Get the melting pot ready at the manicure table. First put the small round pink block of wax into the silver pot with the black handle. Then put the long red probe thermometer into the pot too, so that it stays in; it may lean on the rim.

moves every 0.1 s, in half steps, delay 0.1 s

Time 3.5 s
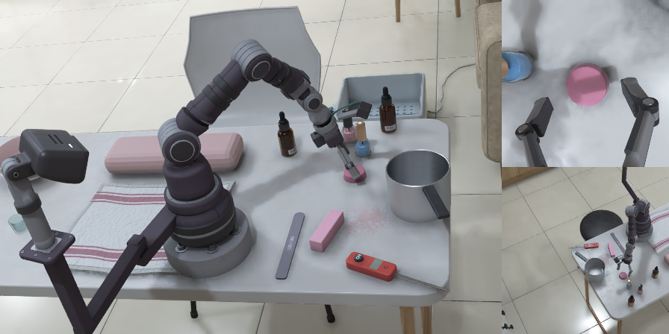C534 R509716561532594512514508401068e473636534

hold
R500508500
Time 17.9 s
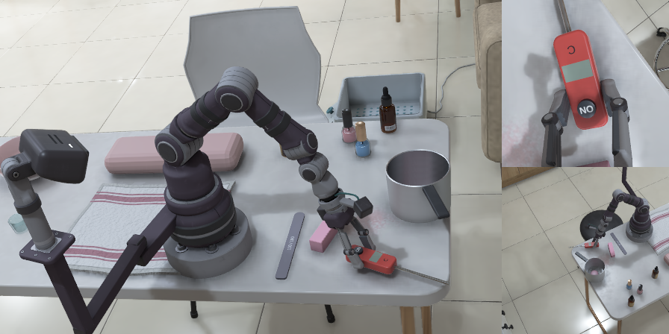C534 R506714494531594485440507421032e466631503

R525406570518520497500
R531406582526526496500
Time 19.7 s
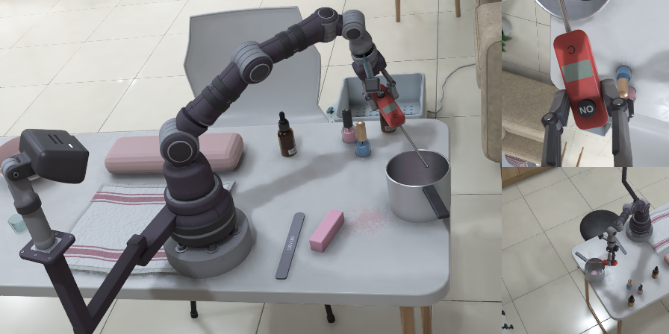C534 R528674553523594525406528480032e472633529

hold
R500500500
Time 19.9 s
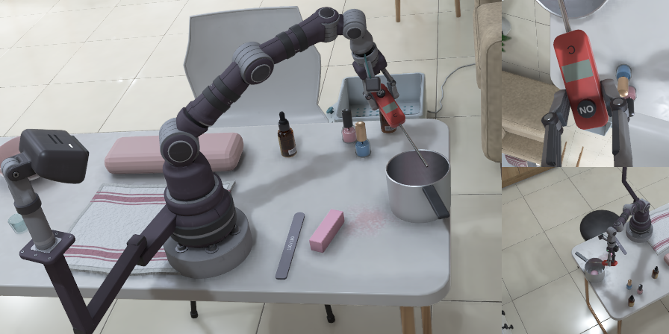C534 R528674553523594525406528480032e473634529

hold
R502504498502502500500
R505512492506502502500
R509528485512500507500
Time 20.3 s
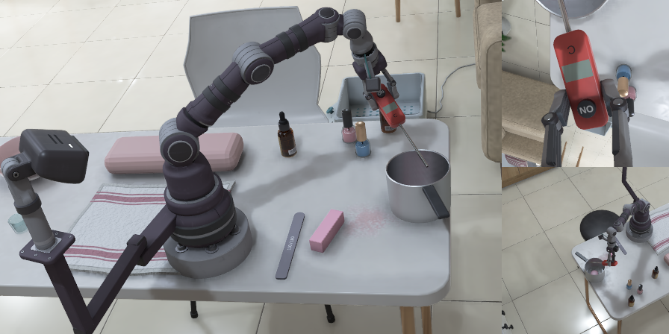C534 R528675553523594525406528481032e473634529

R512548477517500511500
R514562471523500514500
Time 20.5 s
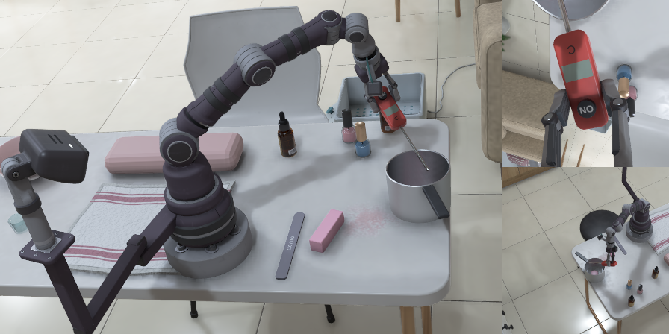C534 R529676552522594527405527482032e474634528

R516566469525500514500
R516560471521500513500
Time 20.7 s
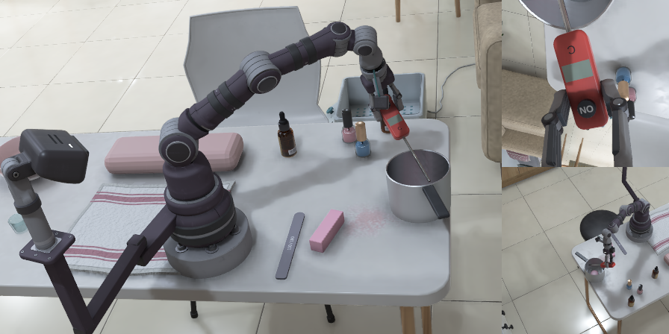C534 R530681550518593533404524483032e476637525

R512550475515500509500
R509540479
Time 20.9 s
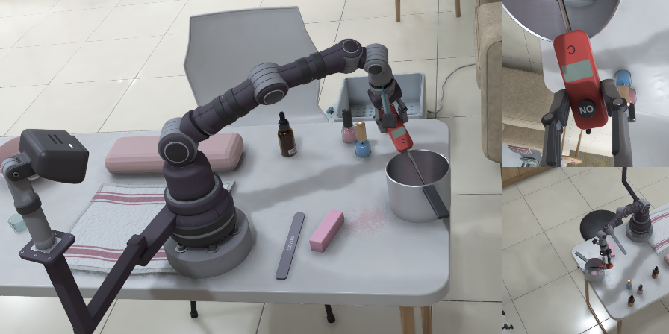C534 R532687548514591539404522485032e478642522

R507530484504500502500
R505520490
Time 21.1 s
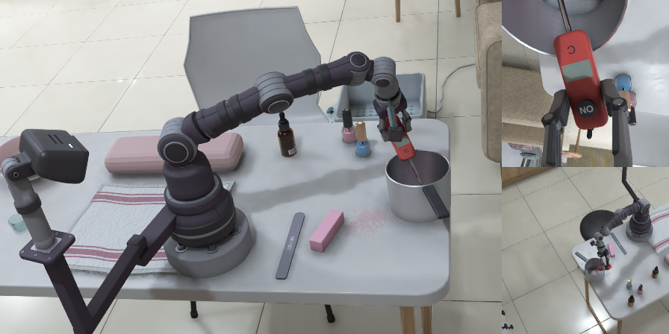C534 R532690546512590542403520485032e480645521

hold
hold
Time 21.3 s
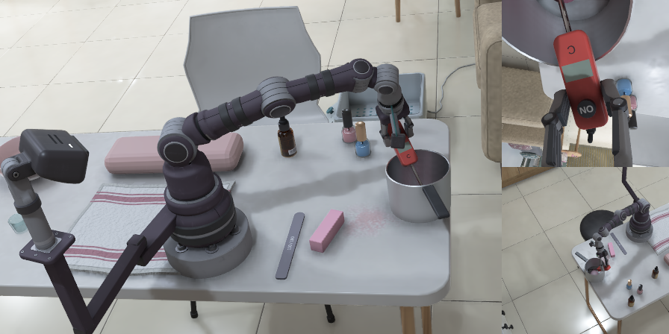C534 R533692545512590543403520485032e480647520

hold
hold
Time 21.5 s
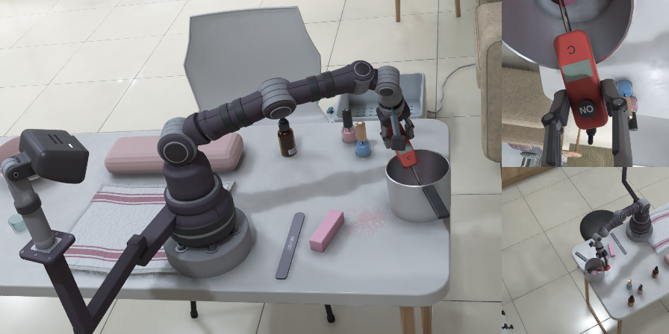C534 R533693544512590543403520485032e480647520

R500500500500500500516
hold
hold
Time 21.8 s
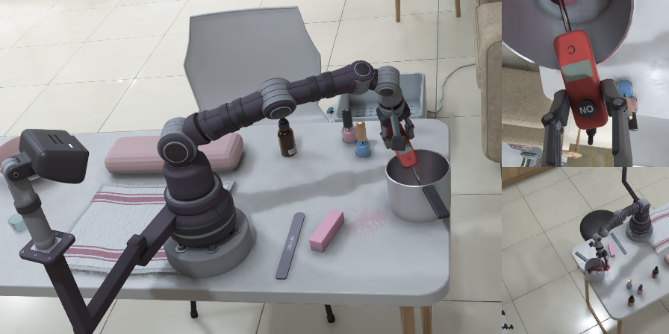C534 R533693544512590543403520485032e480647520

hold
hold
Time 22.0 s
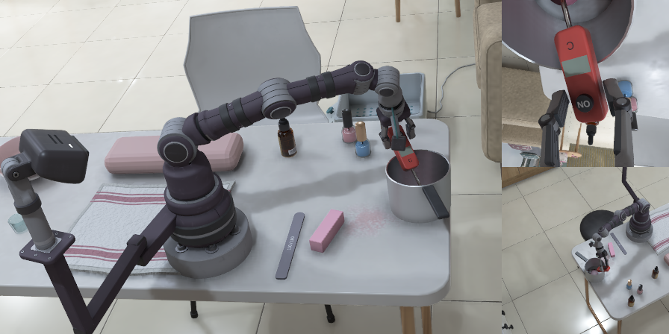C534 R533693544512590543403520485040e480647520

hold
hold
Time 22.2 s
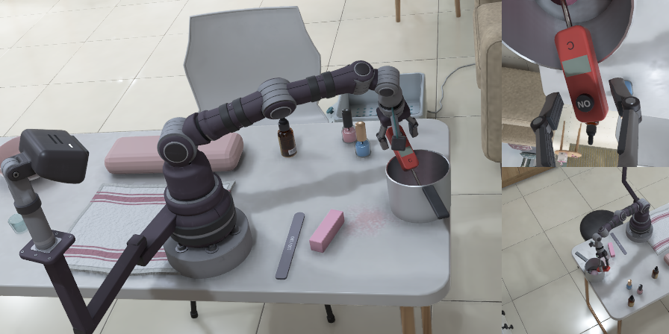C534 R533693544512590543403520485048e480647520

hold
R499490492500500500540
R499476484500500500540
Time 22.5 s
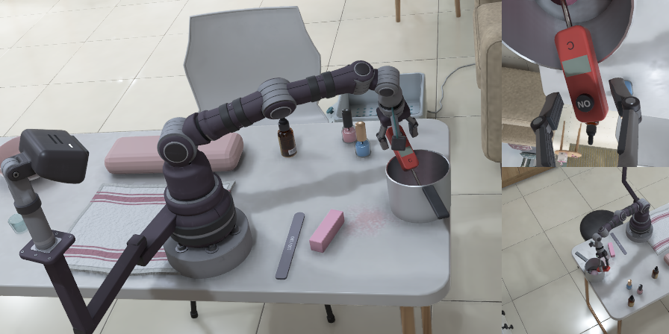C534 R533693544512590543403520485048e480647520

R498452474500500498540
R498430468500500494540
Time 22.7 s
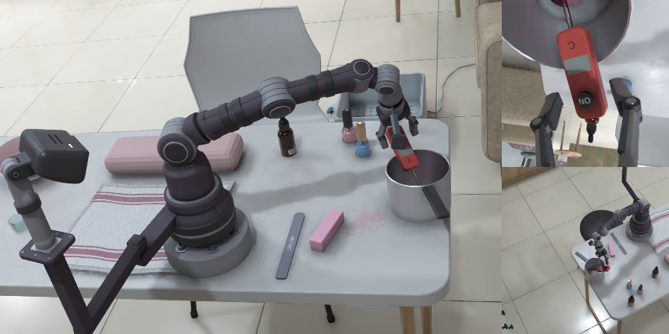C534 R533691543512590543403520486051e480647520

R498422466503500490538
R498424470503500488500
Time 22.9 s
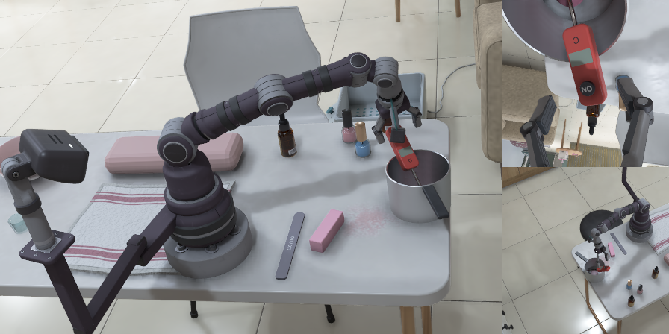C534 R533685540514589543403522486066e479645519

R497442480
R499460486500500494500
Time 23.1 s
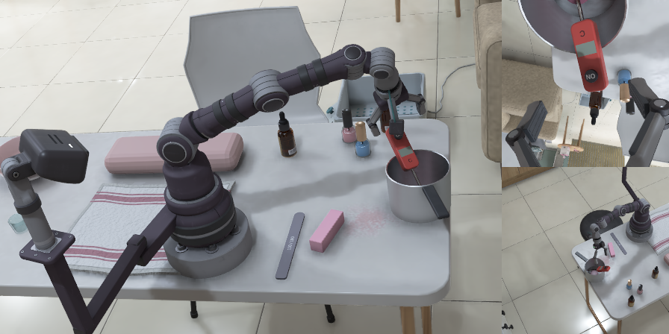C534 R533678538517588544404525486083e478642517

R501478492
R500490496
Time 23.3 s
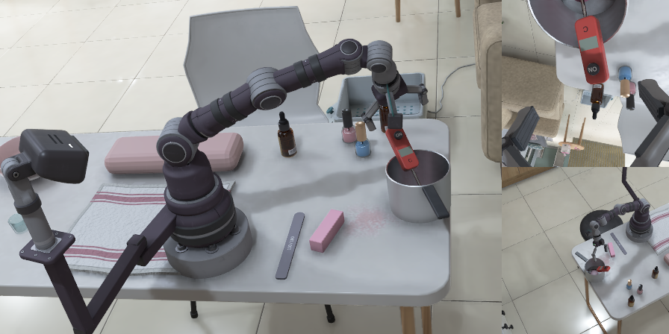C534 R532675537518588544405527486092e477640517

hold
hold
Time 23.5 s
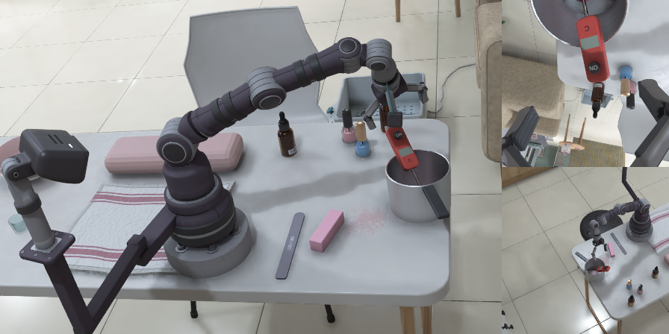C534 R532675536518588544405527486092e477640517

hold
hold
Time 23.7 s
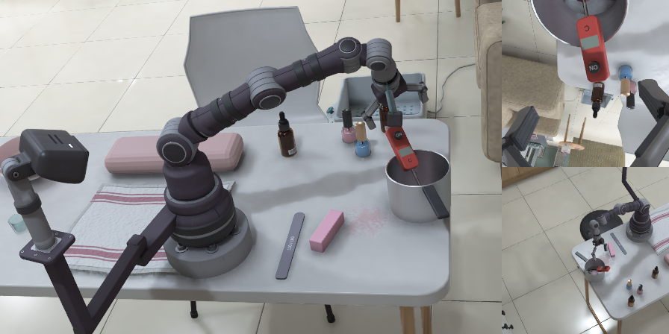C534 R532675536518588544405527486092e477640517

hold
hold
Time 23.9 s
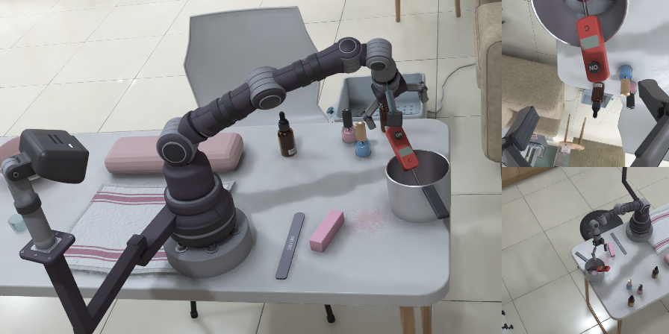C534 R532675536518588544405527486092e477640517

hold
hold
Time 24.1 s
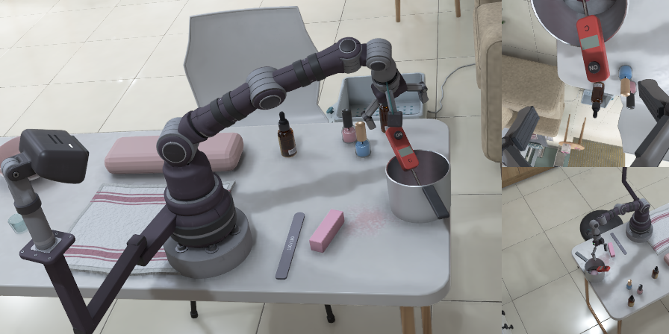C534 R532675536518588544405527486092e477640517

hold
hold
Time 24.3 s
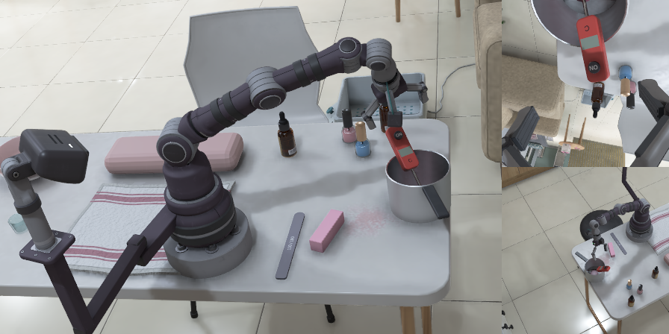C534 R532675536518588544405527486092e477640517

done
